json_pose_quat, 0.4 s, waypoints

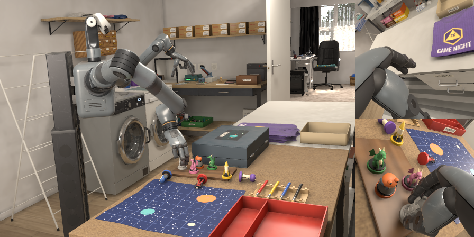R 401 -386 47, 11 8 -99, 15 -99 -6, 24, tips 17 25 124, 25 64 124, 6 67 124, -14 43 57. L 518 314 346, 1 1 -100, -100 -1 -1, 96, tips 17 13 122, 29 -106 123, 6 -107 125, -13 -40 67. Base. Camera 192 -1983 546, 12 97 -19, 99 -13 -5
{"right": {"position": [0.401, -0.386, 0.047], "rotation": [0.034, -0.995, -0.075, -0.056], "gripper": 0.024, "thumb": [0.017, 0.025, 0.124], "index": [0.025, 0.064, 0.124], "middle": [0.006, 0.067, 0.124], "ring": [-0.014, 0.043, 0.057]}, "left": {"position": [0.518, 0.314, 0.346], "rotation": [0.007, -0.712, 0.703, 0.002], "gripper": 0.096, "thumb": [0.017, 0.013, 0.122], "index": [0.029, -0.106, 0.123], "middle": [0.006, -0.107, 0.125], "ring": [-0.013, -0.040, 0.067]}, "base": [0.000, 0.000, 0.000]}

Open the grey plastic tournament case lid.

{"right": {"position": [0.400, -0.386, 0.047], "rotation": [0.034, -0.995, -0.075, -0.054], "gripper": 0.039, "thumb": [0.017, 0.016, 0.124], "index": [0.026, 0.076, 0.124], "middle": [0.006, 0.077, 0.124], "ring": [-0.013, 0.041, 0.060]}, "left": {"position": [0.518, 0.313, 0.345], "rotation": [0.004, -0.709, 0.705, 0.001], "ring": [-0.013, -0.040, 0.066]}}
